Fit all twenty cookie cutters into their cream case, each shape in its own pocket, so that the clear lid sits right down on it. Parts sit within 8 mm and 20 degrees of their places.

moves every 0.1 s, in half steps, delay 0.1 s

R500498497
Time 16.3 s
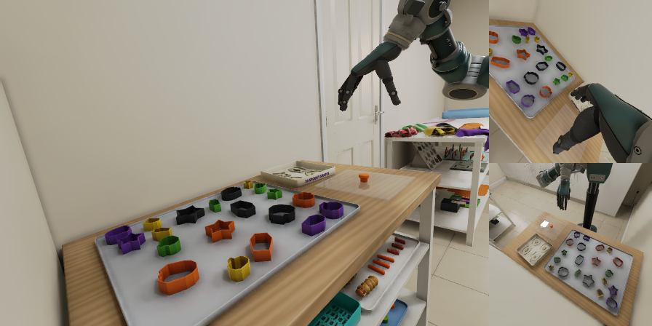C512 R576499404501600500417501556096t515488623i521606624m504606625r487607622l472604602e659490426

B502502500
B507507501
R499500496 B515515502
B523523503
B530529504
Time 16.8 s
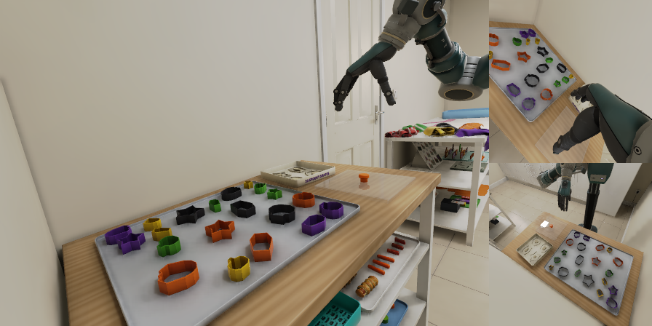C512 R570499403500600500417500555096t515488623i521606624m504606625r487607622l472604602e654490425

B535535505
B539540505
B543544506
B546546506
B548547507
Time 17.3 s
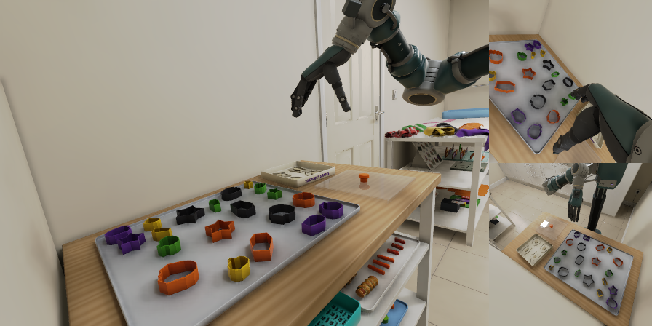C512 R539499395501600500416501554096t515488623i521606624m504606625r487607622l472604602e625490420

B548548506
B547547506
B545546506
B542543506
B538539505
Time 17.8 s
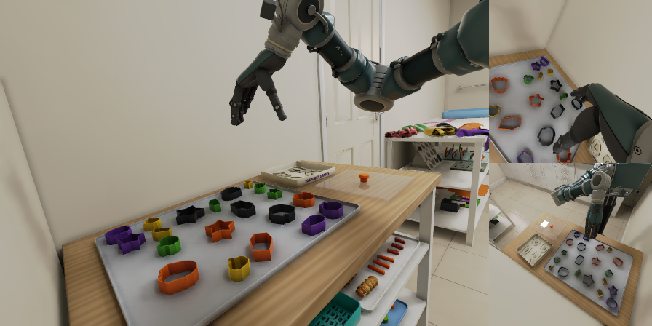C512 R501499385501600500414501552096t515488623i521606624m504606625r487607622l472604602e587490411

B534533504
B528527504
B521520503
B514514502
B506507501
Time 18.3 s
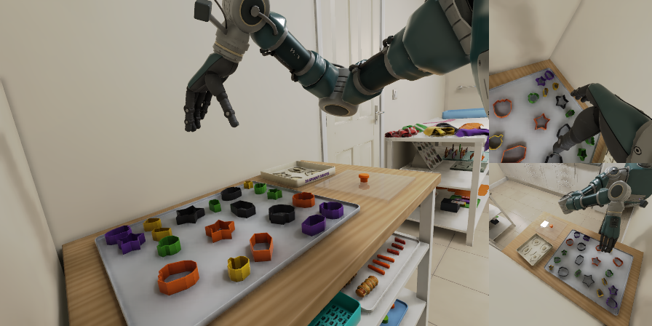C512 R479499378501600500414501550096t515488623i521606624m504606625r487607622l472604602e562490406

hold
hold
hold
hold
hold
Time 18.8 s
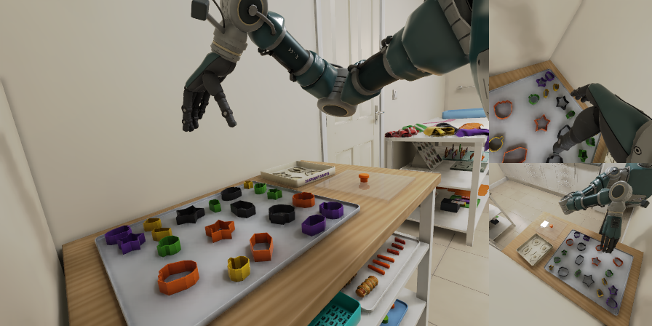C512 R478499378501600500414501550096t515488623i521606624m504606625r487607622l472604602e560490405

hold
hold
hold
R500502497
R500512497e503514500
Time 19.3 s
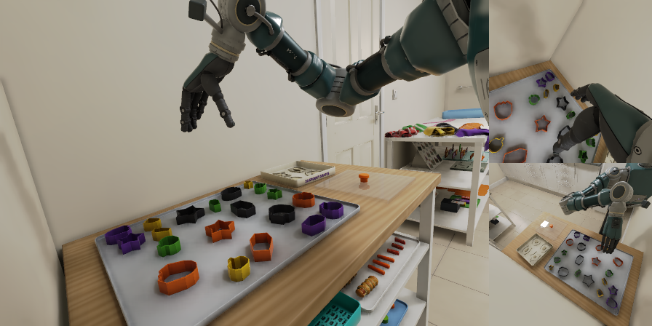C512 R478499377501600500414501550096t515488623i521606624m504606625r487607622l472604602e559490405

R500528497e503530500
R500542497e503542500
R500550497e506548501
R502554496e507550500
R502546496e506546501
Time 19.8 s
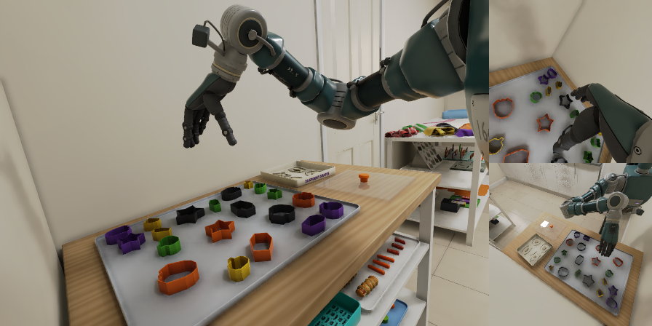C512 R477509377501600500414501550096t515488623i521606624m504606625r487607622l472604602e559499405

R499538496e500544500
R499528496e497538500
R500514497e500522500
hold
hold
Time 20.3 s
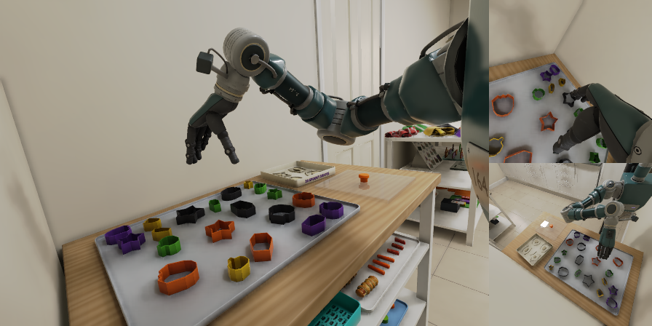C512 R477517377501600500414501550096t515488623i521606624m504606625r487607622l472604602e559509405

hold
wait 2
Ri499500500m500495500r500499500
Ri497500500m500471496r500482501l500495503
Ri495500500m501447477r501452490l503467506
Ri495500500m502448460r502438461l507440489
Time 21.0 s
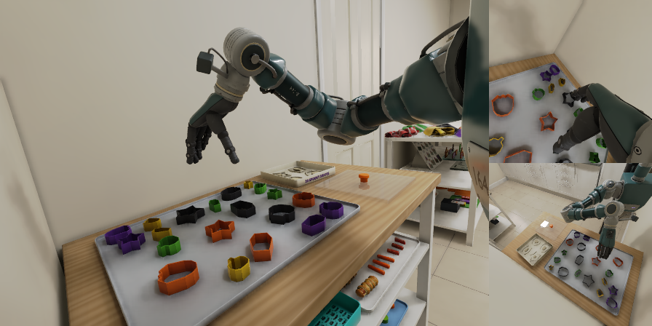C512 R478517377501600500414501550096t515488623i520606624m504596625r487602622l472603603e559509405

Rm502469456r502457449l507443460
Rm501489472r501483462l502471455
Rr501498481l500496471
Rm500500496l500501489
Rr500500495l501500495
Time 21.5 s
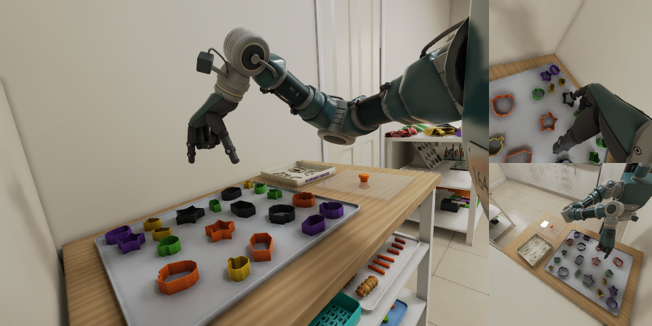C512 R478517377501600500414501550072t515488623i515605624m506543576r490540571l478539564e559509405

Rm500500499
Rr500500499
E499500
E484498
E455496
E423493
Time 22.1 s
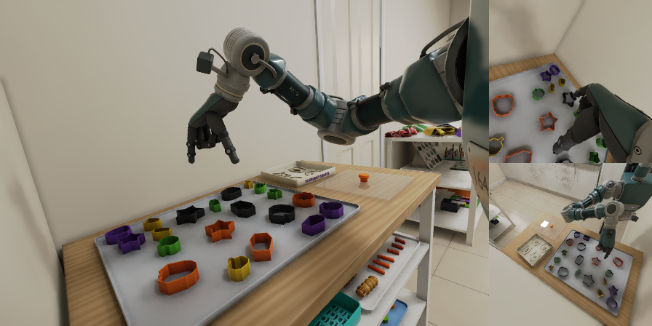C512 R478517377501600500414501550072t515488623i515605624m506544574r490540566l479539559e559509405

E401491
E399490
E417492
hold
hold
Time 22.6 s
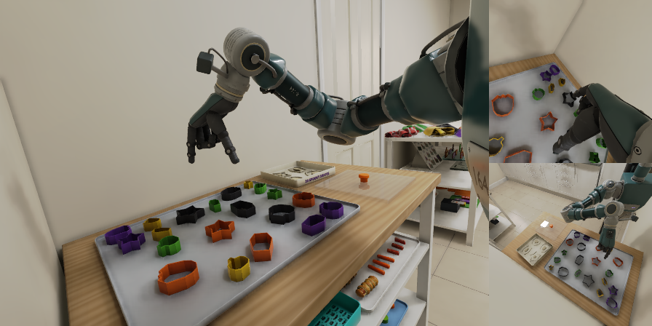C512 R478517377501600500414501550072t515488623i515605624m506544574r490540566l479539559e559509405

hold
hold
hold
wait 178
R499500493497500501500
R496504488493500501500
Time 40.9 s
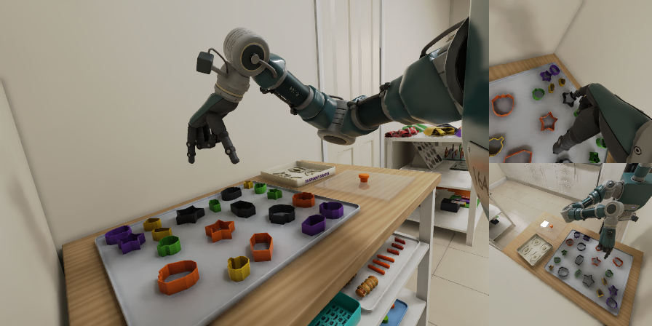C512 R478517377501600500414501550072t515488623i515605624m506544574r490540566l479539559e559509405

R493506480488498502500e506500502
R490508472483498504500e509498504
R486508464476498505500e508500501
R484510455470498505500e508502501
R482510448463500507500e507506499
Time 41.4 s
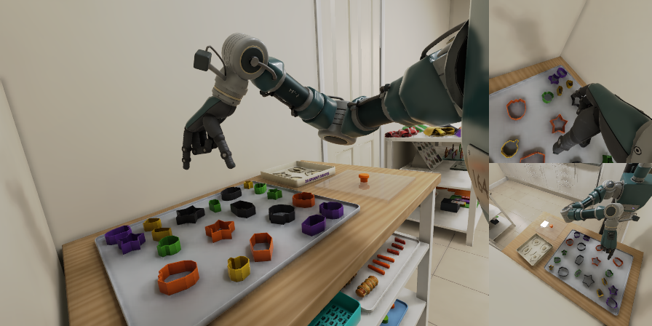C512 R475519371498599487413505549072t515488623i515605624m506544574r490540566l479539559e559509405

R482508443457502506500e513506501
R482502437448502505500e513502501
R482496432442506505500e514502502
R481488430436510504500e513504501
R480478432428514501500e514504502
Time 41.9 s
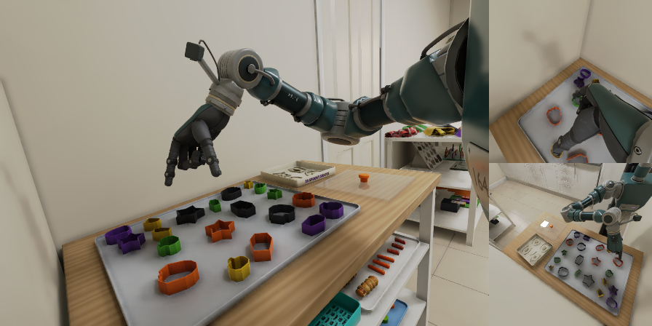C512 R469520354492584446413521545072t515488623i515605624m506544574r490540566l479539559e561510405

R478468437422516496500e514504502
R477458445414520493500e515504500
R472450458409526489500e515506500
R467444476405530485500e515508500
R462440498400532481500e515508500
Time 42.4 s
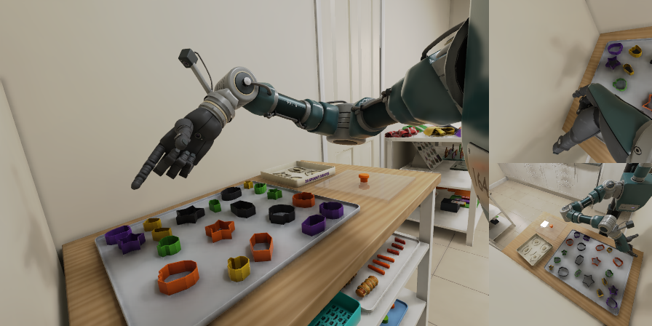C512 R462509338480526406422554532072t515488623i515605624m506544574r490540566l479539559e564511405

R458442519395536477500e515506500
R452448543392540474500e517506500
R449462568391542471500e513506499
R450480592389544470500e513506499
R453498610389546470500
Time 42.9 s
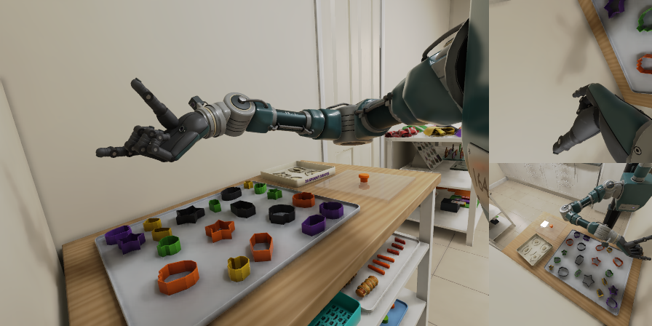C512 R449492347445448434442580486072t515488623i515605624m506544574r490540566l479539559e567512405

R463512623388548472500
R477520627387548476500
R489522627383548481500
R500520623379548485500e506494502
R506520608379544490500e498486504
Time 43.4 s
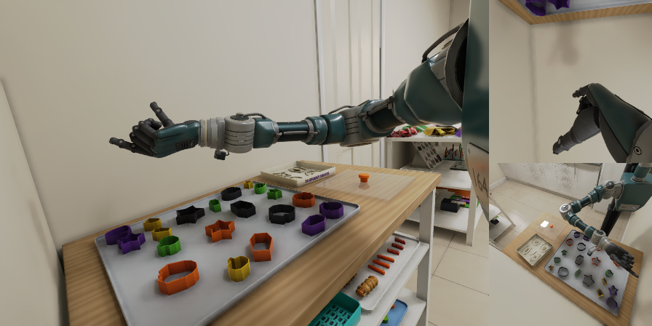C512 R439495385423445531440549437072t515488623i515605624m506544574r490540566l479539559e570513405

R508520587384536494500e492486503
R508520566390532499500e492490503
R511522548399530500500e488488502
R513528531404528498500e493492501
R517534522408530497500e493492501
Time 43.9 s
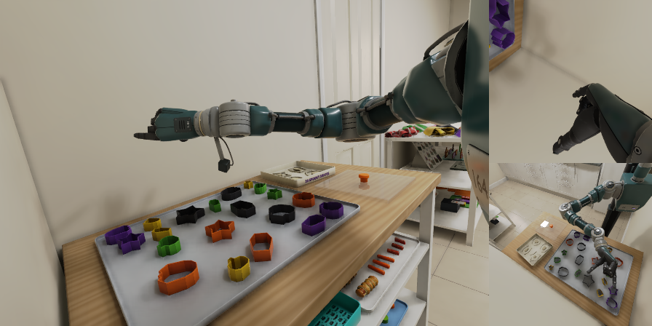C512 R442504410442515580419482444072t515488623i515605624m506544574r490540566l479539559e568509406

R520540515412532494500e495492502
R526544511417534492500e495490502
R531548508424536491500e497492501
R537552504430538487500e502496501
R540552501437538485500e502496501
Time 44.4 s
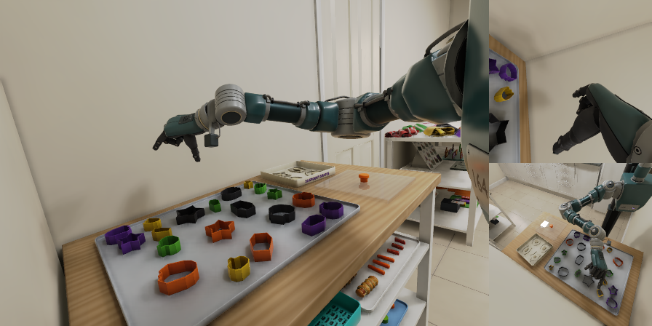C512 R449518414466576556408461498072t515488623i515605624m506544574r490540566l479539559e567507406

R542548498444538484500e504498502
R541542495450536484500e502498501
R538534492458532485500e502498501
R534526490467528486500e502498501
R528520490473522487500e502498501
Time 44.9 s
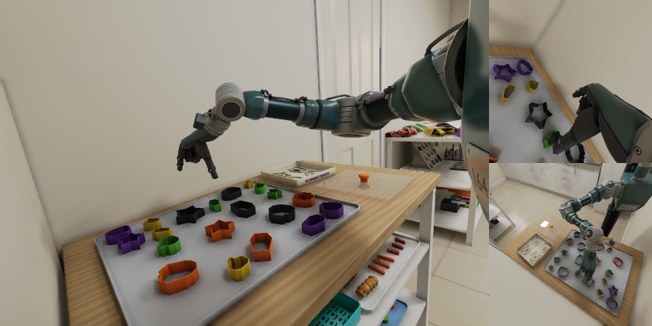C512 R461532413491598517412484544072t515488623i515605624m506544574r490540566l479539559e567507406

R523514492479516489500
R516508493486512492500
R510504496493508497500
R504500495
hold
